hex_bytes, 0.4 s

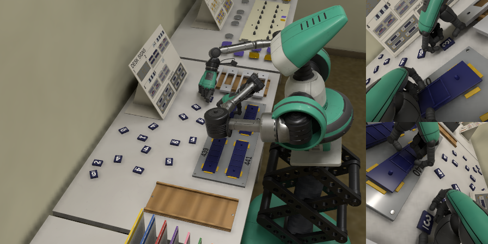R 133 1238 1762, -1 100 1, -31 0 -95, 30, tips 16 16 107, 16 77 107, 6 44 74, -10 40 66, -21 39 60. L 213 1224 1623, 0 100 -1, 96 0 -29, 25, tips 17 -20 107, 16 -75 108, 6 -45 63, -10 -43 56, -22 -42 51. Base. Camera 2023, 0 62 79, 100 0 0

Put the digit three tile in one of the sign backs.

7FE7FF83B800800800B128008008008008008008008008008008008008008008008017FD86F800800800E5A800800800800800800800800800800800800800800800800800800
